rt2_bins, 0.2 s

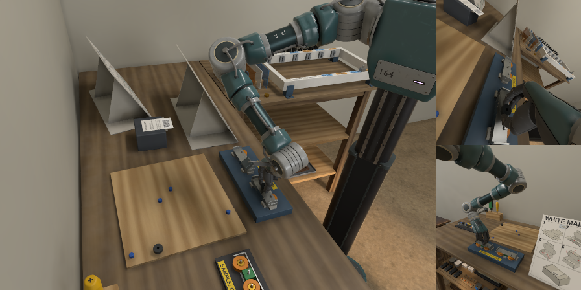R 310 -199 63, -1 0 -100, -73 -68 1, 17, tips 15 33 123, 24 65 125, 6 63 124, -10 40 63, -21 39 57. Base. Camera 968 118 754, -63 -49 -60, -64 77 4

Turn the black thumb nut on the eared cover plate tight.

0 128 127 127 127 128 45 251 129 132 126 128 126 127 128 126 127 128 128 127 128 128 128 128 128 128
